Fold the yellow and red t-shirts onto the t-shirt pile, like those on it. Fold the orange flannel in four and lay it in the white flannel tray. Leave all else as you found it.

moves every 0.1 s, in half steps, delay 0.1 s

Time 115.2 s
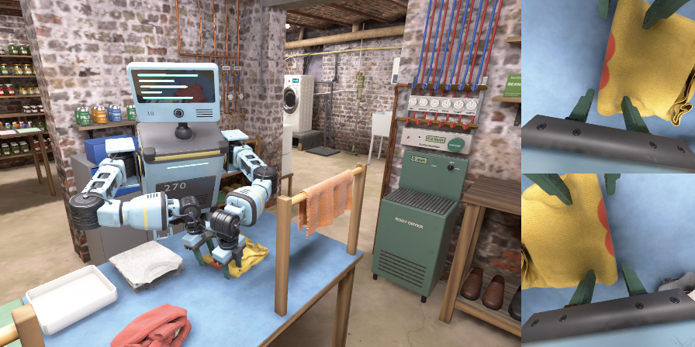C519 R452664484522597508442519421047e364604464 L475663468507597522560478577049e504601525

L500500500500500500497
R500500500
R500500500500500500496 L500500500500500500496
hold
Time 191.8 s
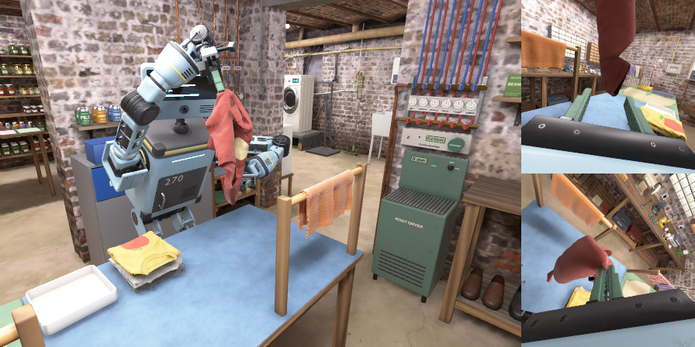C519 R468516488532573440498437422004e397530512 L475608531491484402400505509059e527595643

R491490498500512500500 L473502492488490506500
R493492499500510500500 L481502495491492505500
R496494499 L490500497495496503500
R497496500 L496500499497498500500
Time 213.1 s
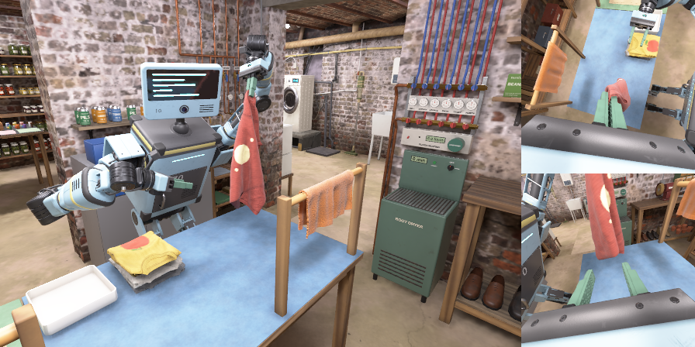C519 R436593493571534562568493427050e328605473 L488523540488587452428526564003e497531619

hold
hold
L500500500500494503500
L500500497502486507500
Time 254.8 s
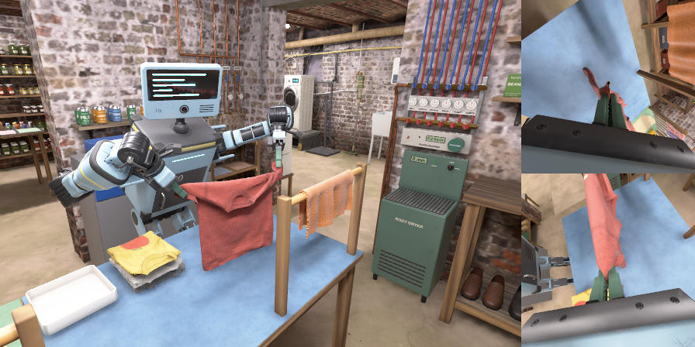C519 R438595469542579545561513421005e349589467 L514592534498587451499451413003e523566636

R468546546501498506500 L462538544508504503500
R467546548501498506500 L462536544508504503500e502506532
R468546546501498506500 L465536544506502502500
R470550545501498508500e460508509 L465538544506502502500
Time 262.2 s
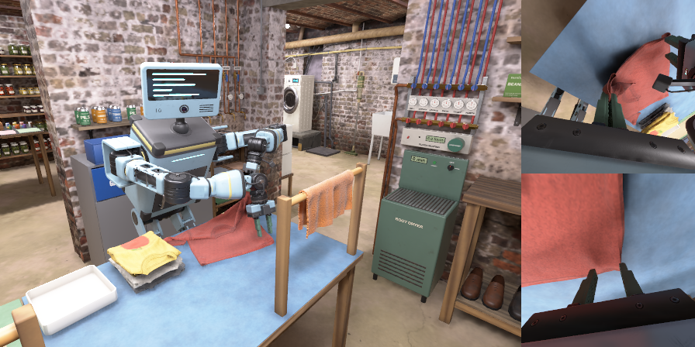C519 R505658518516595474585500553040e425600503 L485631573482594470486467407003e524581661

R518530494
R512520494
R507510498500500500497
hold
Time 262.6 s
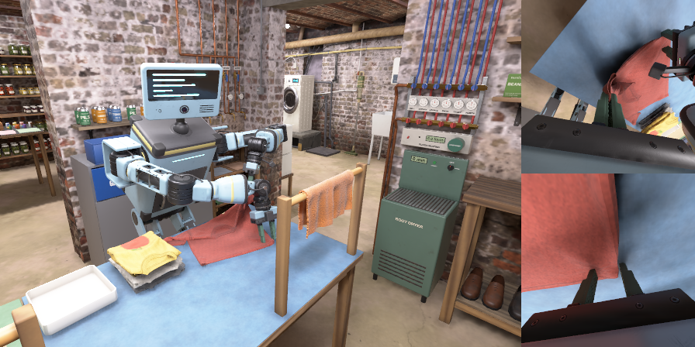C519 R508664517516595474585500553037e427603507 L485631573482594470486467407003e524581661

R500500500
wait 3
R500500500500500500503
hold
R500504500
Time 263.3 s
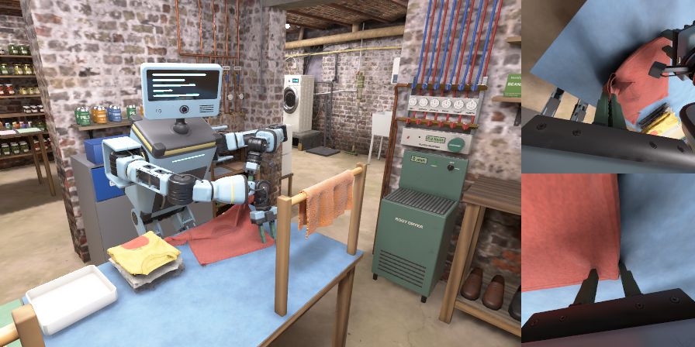C519 R508664517516595474585500553040e427603507 L485631573482594470486467407003e524581661

R500506500
hold
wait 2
R500504500500500500494
hold
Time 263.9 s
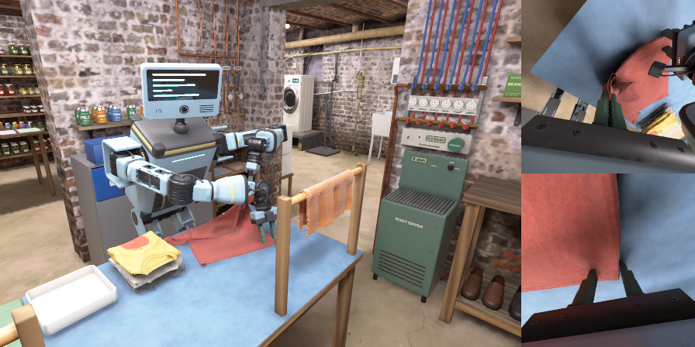C519 R508664517516595474585500553040e427603507 L485631573482594470486467407003e524581661

hold
hold
R500504500501500498493
hold
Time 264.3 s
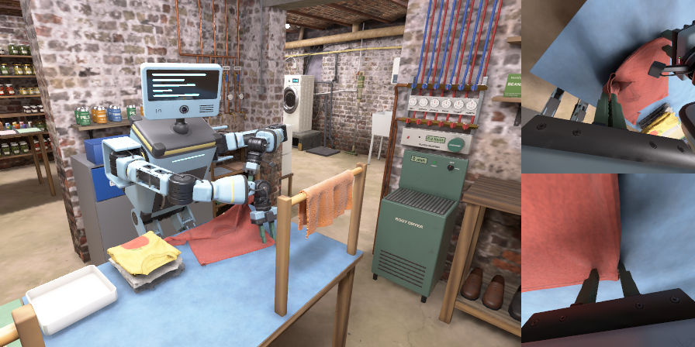C519 R508664517516595474585500553028e427603507 L485631573482594470486467407003e524581661

hold
hold
R500504500500500500496
hold
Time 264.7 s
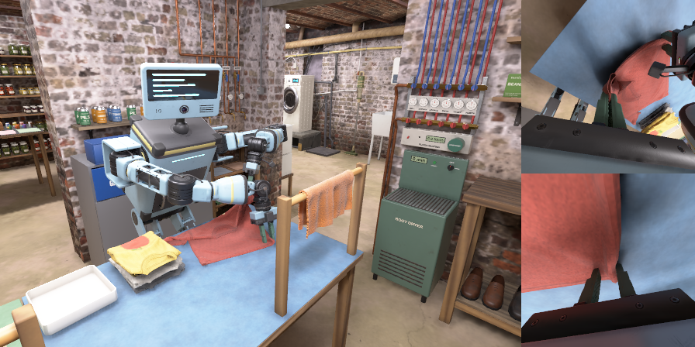C519 R508664517517595474585500553024e427603507 L485631573482594470486467407003e524581661

R502504501500500500494
hold
hold
hold
R500504500502498501495
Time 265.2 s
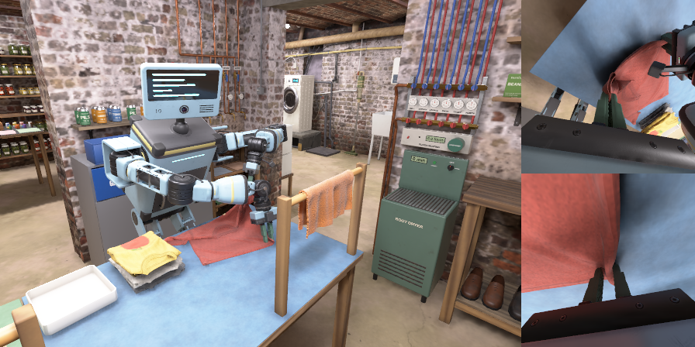C519 R508664517516595473585500553018e427603507 L485631573482594470486467407003e524581661

hold
hold
hold
R500504500501500498496
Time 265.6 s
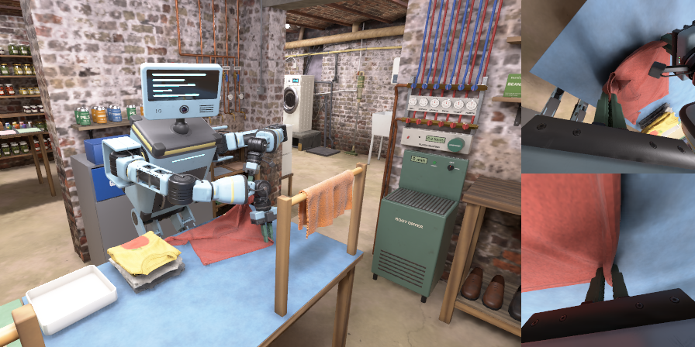C519 R508664517516595474584500554014e427603507 L485631573482594470486467407003e524581661

hold
hold
hold
R502504501500502500497
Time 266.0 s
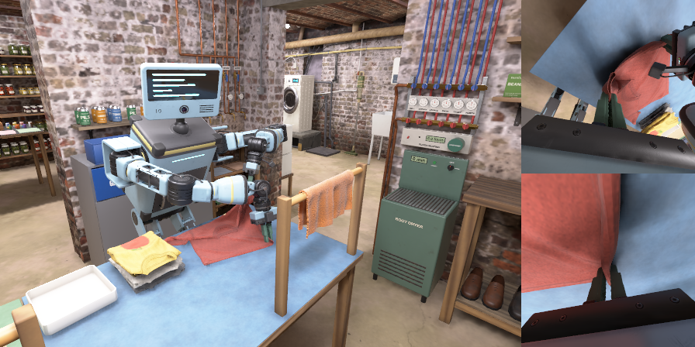C519 R508664517517595474584500554010e427603507 L485631573482594470486467407003e524581661

hold
R500504500500500500503
R500504500500500500495
hold
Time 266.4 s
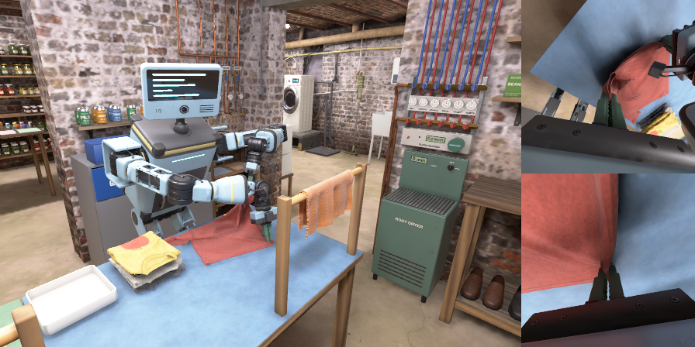C519 R508664517517595474585500553005e427603507 L485631573482594470486467407003e524581661

hold
hold
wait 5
R498490499 L500490500500504497500
R497474498503502500500 L500480500501508496500
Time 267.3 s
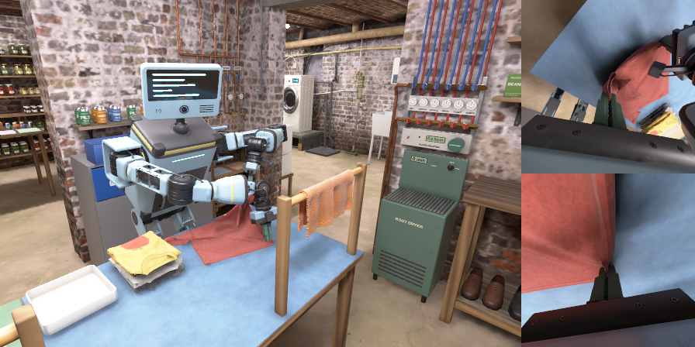C519 R508664517517595474585500553003e427603507 L485631573482594470486467407003e524581661

R495454496504504498500 L500468500501514493500
R492442494504506498500 L500458500501518493500
R489436491504506498500 L500452500501518493500
R487436490504506498500 L500452500502516491500
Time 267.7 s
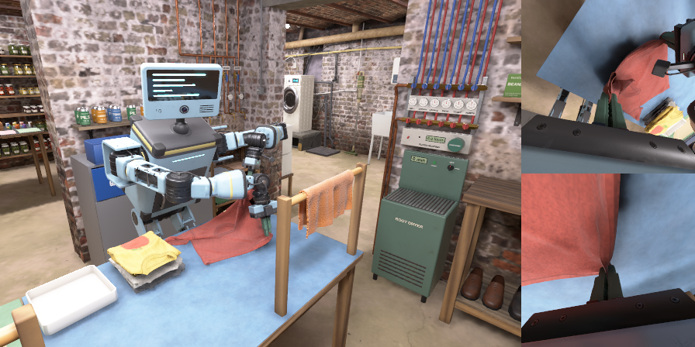C519 R507655516517596476586498551003e425599504 L485625573483594472475468409003e524578660

R487438490502506497500 L500452500502516491500
R484438488502506497500e488464480 L500450500501518493500
R484438488504506498500e485462480 L500450500499518492500
R483440486504506498500 L498450499499516492500
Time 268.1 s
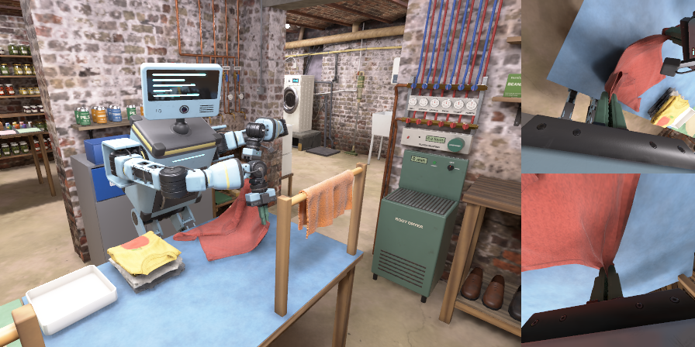C519 R504639514518596477589494546003e422590498 L485612573486596474460471413003e523572657

R483442489507508498500 L498452499501518493500e496474489
R483444486508512496500 L498452499499522494500e495474491
R480448487509514495500 L498454499498526493500
R478448485512514494500 L498454499498526493500
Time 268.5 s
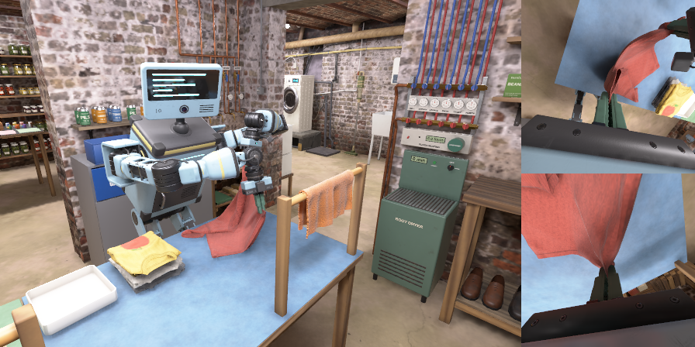C519 R500627511519596481592489539003e417584494 L485602573488596476445473421003e522567655

R477448484512516494500 L496452499498526496500
R472448483512516494500 L496448499497526495500
R468448482512516494500 L496448499497526495500
R468446482512516494500 L494450501498526493500
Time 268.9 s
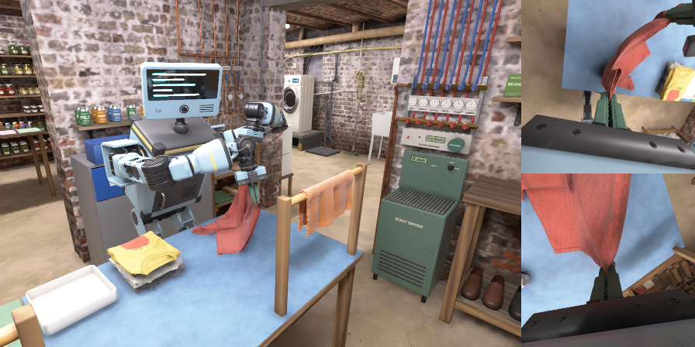C519 R495616508521597487594483528003e413582490 L484592573487596476431474433003e522564653

R468448482514514496500 L493450499498528493500e493476487
R468450482512514494500 L494450501497528495500
R467448484512516494500 L494452501498526496500
R466448485512516494500 L494454501498526496500
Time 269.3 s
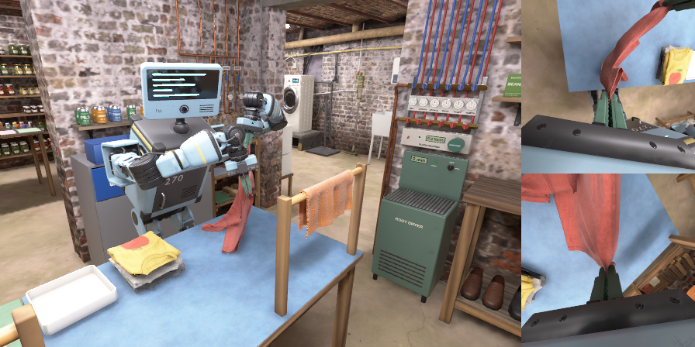C519 R488605504525597494596476515003e406579484 L483581573486596477417476449003e520559650

R466452488512516494500 L494454501497526495500
R466454491514516496500e468484482 L494456501497526495500
R467452494512516497500e472478488 L493458502497526495500e496490492
R464452497510516500500e471468492 L493458502495526496500e492484488
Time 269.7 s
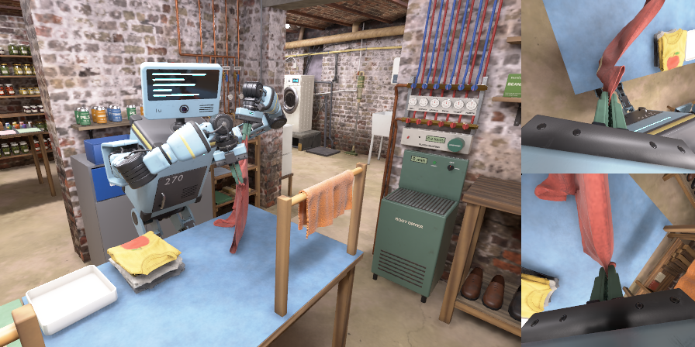C519 R480594501529596500596471501003e399575480 L482570573485596478408478468003e519556646

R460454499512518502500e468462492 L492458504495528496500
R458450502512518502500e465464493 L489458504494526495500
R455454502512516502500e459462493 L489460504495526496500
R453454504510516503500e462464496 L489460504495526496500
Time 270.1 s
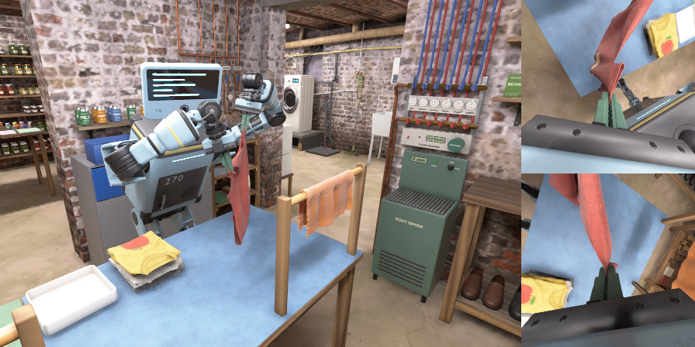C519 R472583501529596504595472485003e392568479 L480561574483596477403480488003e517552643

R452456506510518503500e465474495 L491462505495526496500
R451456510512518502500e461468497 L491464505495526496500
R453460511512516502500e456468498 L489466504495526496500
R450460514512516502500e460472499 L488468506494526498500
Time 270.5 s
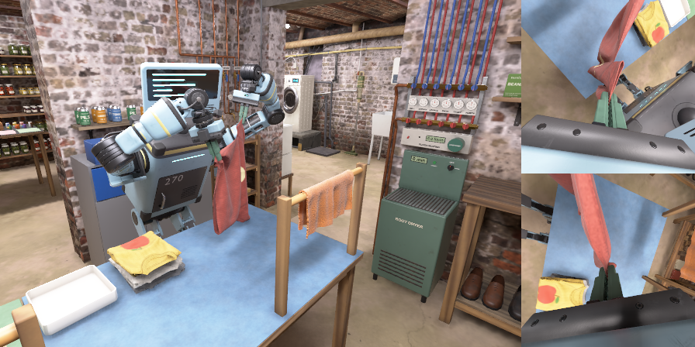C519 R461573503529595508592475471003e383561478 L478553575481596478402483509003e516549640

R452466516512516502500e464484497 L489474507494526498500
R455470518512518502500 L489478507495526496500
R454474520512518504500 L489480507495526496500
R451476523509516505500 L489482507494524495500
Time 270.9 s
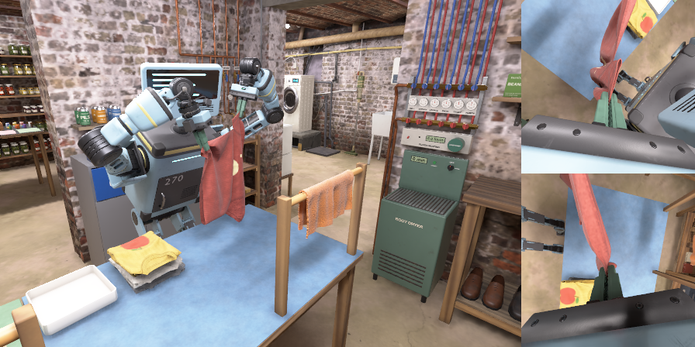C519 R451565506529595513588479457003e375556477 L475547576479595478405486529003e514548637

R449478526509514505500 L489486507494522495500
R446478529511514506500 L489488507492522497500
R444478529511514506500e463486501 L489488507492522497500
R445482531509514507500 L488490508495522496500
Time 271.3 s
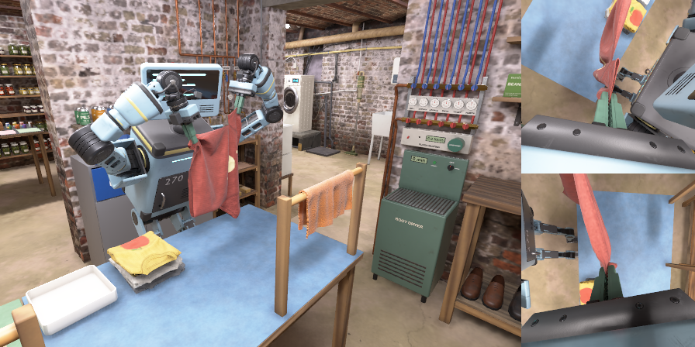C519 R438559513528594518582486445003e366553477 L473543578478595477413491548003e514547635

R444484532509514507500 L488490508495522496500
R444486535509514505500 L489492507494520495500
R444488535509516505500 L489494507492520497500
R447490535509514507500 L488496508494520498500
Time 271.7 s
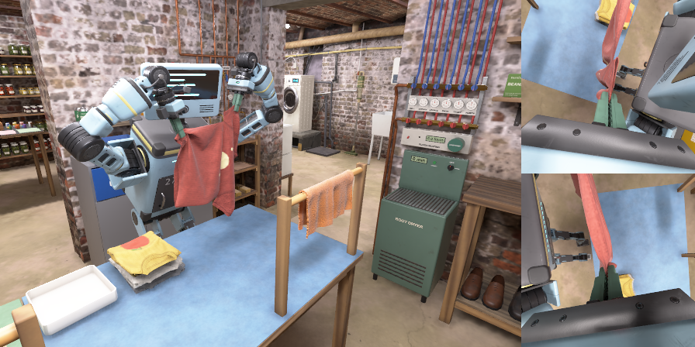C519 R425555520526594521576494435003e359552477 L470541580477594476422497562003e514547634

R458494528508510506500 L491496508495516496500
R471498520505508504500 L496498505497512498500
R484500510 L499500502498506499500
hold
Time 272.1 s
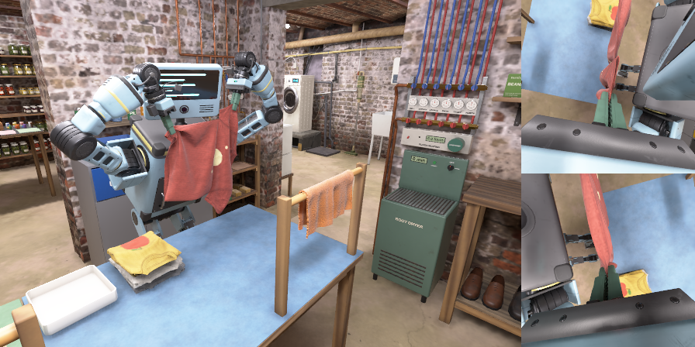C519 R417554526524594524571499429003e355551477 L468540581476594476429500570003e514547633

R500500500502500501500
hold
hold
hold
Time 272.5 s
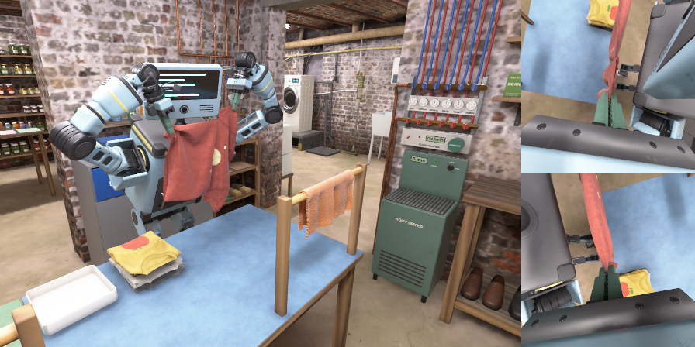C519 R416554526524594524571500429003e355551477 L468540581476594476429500571003e514547633

hold
hold
hold
hold
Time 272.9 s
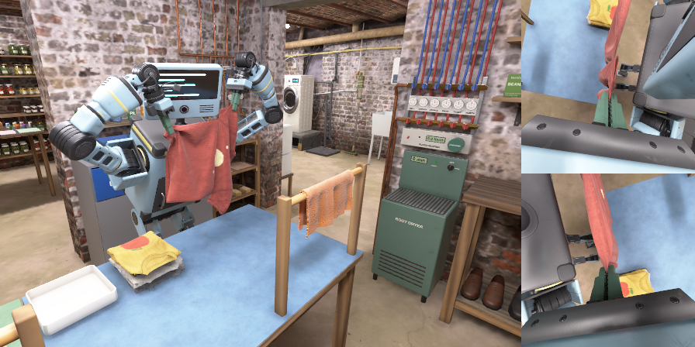C519 R417554526524594524571500429003e355551477 L468540581476594476429500570003e514547633

hold
hold
hold
hold
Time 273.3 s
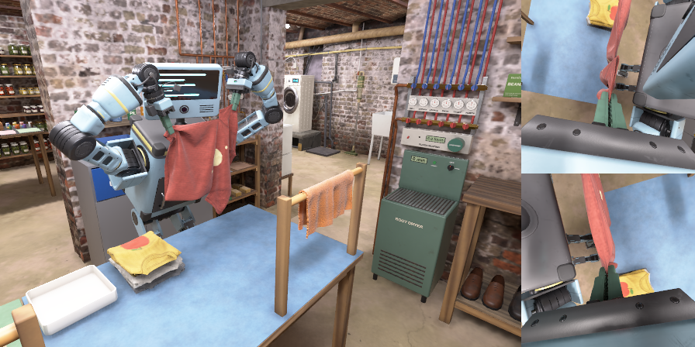C519 R417554526524594524571500429003e355551477 L468540581476594476429500570003e514547633

hold
hold
hold
hold
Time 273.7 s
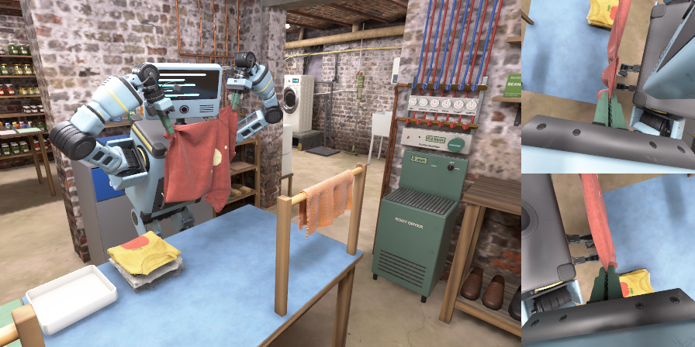C519 R417554526524594524571500429003e355551477 L468540581476594476429500570003e514547633

hold
hold
hold
hold
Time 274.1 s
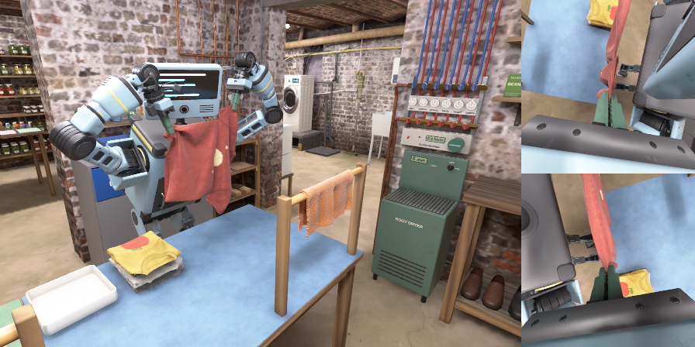C519 R417554526524594524571500429003e355551477 L468540581476594476429500570003e514547633

hold
hold
hold
hold
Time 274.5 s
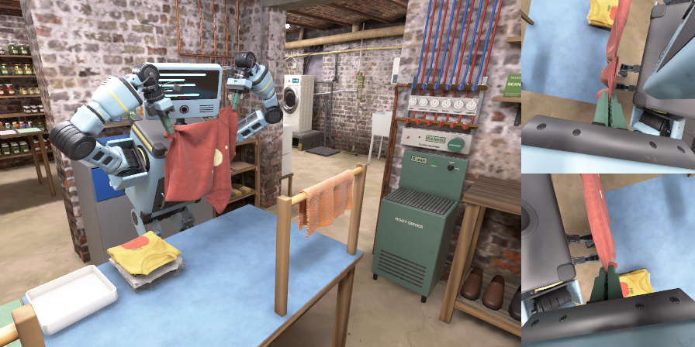C519 R417554526524594524571500429003e355551477 L468540581476594476429500570003e514547633

hold
hold
hold
hold
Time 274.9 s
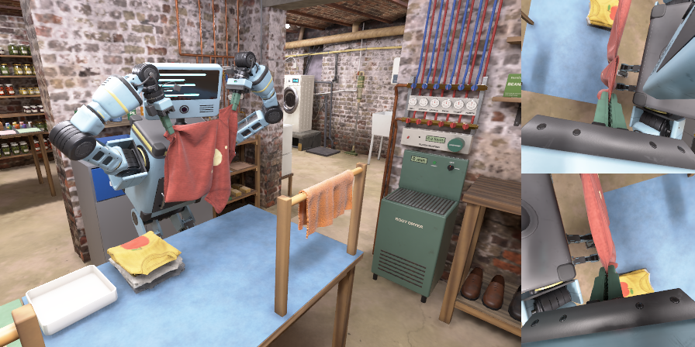C519 R417554526524594524571500429003e355551477 L468540581476594476429500570003e514547633

hold
hold
hold
hold
R505514494499500502500 L504506495501500498500e500498503
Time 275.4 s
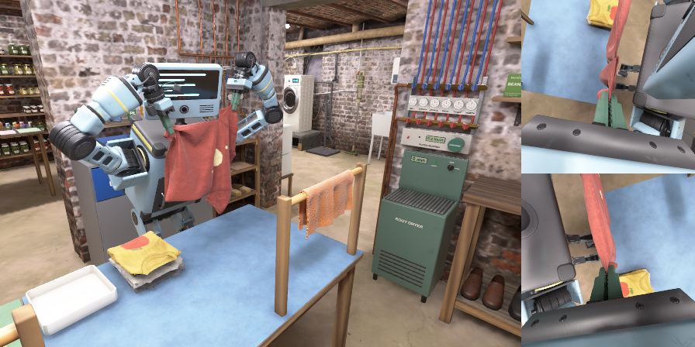C519 R417554526524594524571500429003e355551477 L468540581476594476429500570003e514547633

R511530486495500503500 L512516489504500495500
R519546479493500505500 L521530481507500495500
R525558474496500505500 L525544474507500495500
R531562471496500505500 L528554471504500495500
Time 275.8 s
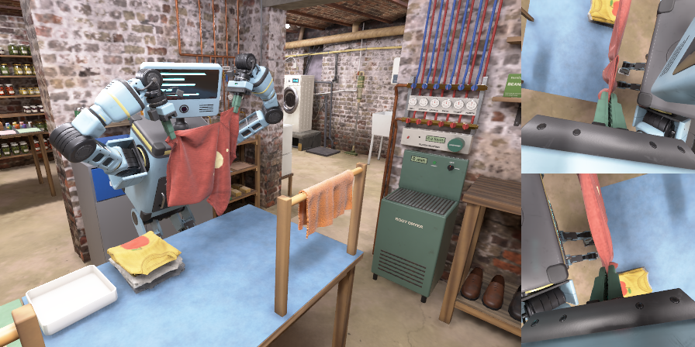C519 R419560523522595521571500429003e356554476 L471544579478595478429500570003e515548633

R531560471496500505500 L529558470504500495500e513522510
R532558469496500502500 L532558469504500495500e509514517
R533556468496500502500 L535556469501500496500e511520509
R536550465494502501500 L537552463501500496500e508514506
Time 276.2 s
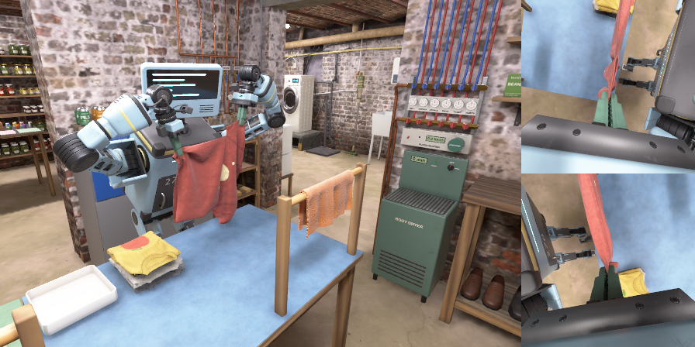C519 R426574517519596519571500430003e359561473 L477556572482597481429500571003e517553633

R539550460 L541550461499500494500e505510504
R539546460496500499500 L541544461499500494500e507516495
R541546461496500499500 L539546460499500494500e508522486
R542546460496500499500 L539546460e508522483
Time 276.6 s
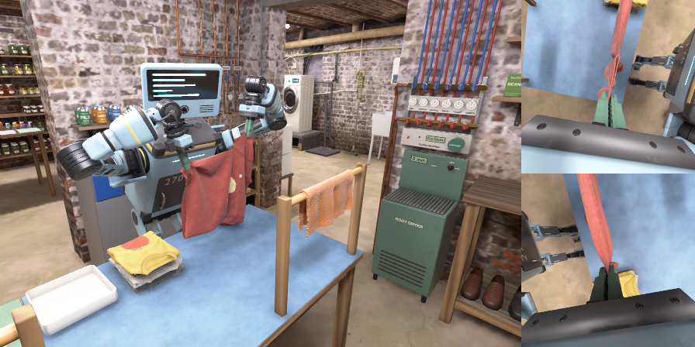C519 R435586507518597515571498429003e362567471 L487569563485597482429503571003e519558632

R542548460496500499500 L542546460500498497500
R541546461496502499500 L542546460499498494500
R539546460496502499500 L539548460499500494500
R539548460494500498500e517518498 L539548460499500494500
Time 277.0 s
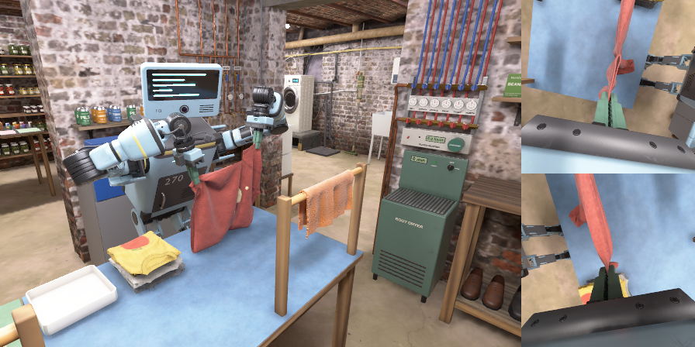C519 R445597498518598512570495429003e367573470 L496579554489598482429505570003e521563628

R541548461494500498500e518516499 L541548461498498493500
R541546461494502498500e523516500 L540548463498498493500
R541548461494502498500e523518500 L540546463499500494500
R539548460494500498500 L539546460499500494500
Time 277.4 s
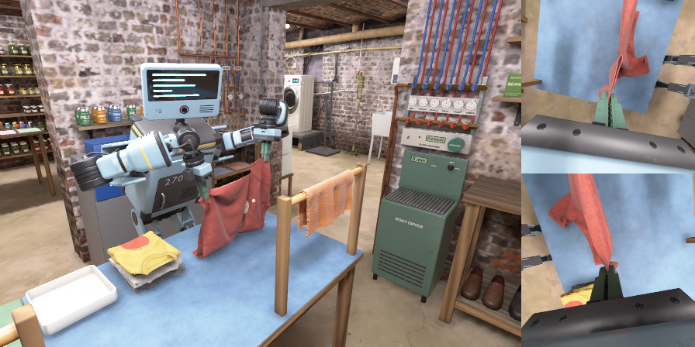C519 R454608489519598508570492429003e371577470 L505590545493598481429508570003e522568624

R539550460496500499500 L539550460498500493500
R540550463494502498500 L541550461498500493500e499514482
R540550463493502499500 L540550463498498493500
R540550463493500499500 L537548463498498493500
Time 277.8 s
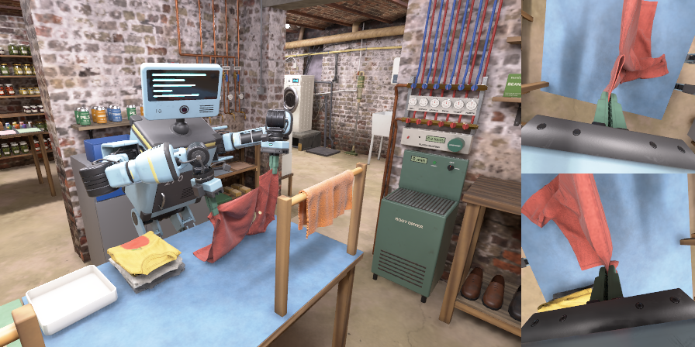C519 R461618481520598504570489429003e376580470 L513599537496598480429511570003e522572620

R537552463494500498500 L537552463498500493500
R538552461492502497500 L537552463499500492500
R537552463491502498500 L537552463499498492500
R539552464491500498500 L537552463499498492500
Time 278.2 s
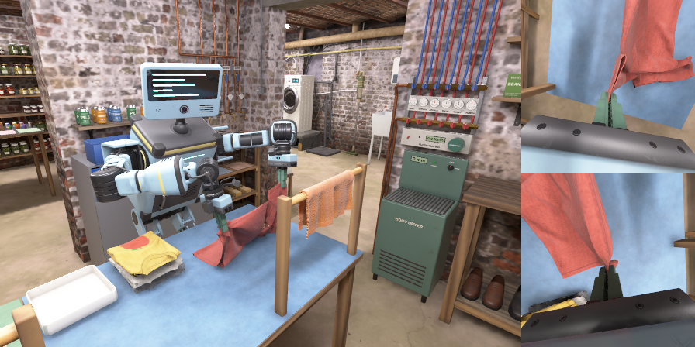C519 R471631472521598498569484429003e384587472 L522612528502598479430516569003e521578613

R539552464491500498500e534516512 L537552466499500492500
R536556465490502500500e533516513 L536552465500500490500
R536554465488502498500e537520514 L535554466502498488500
R537556466487502500500e536522519 L535554466500498487500
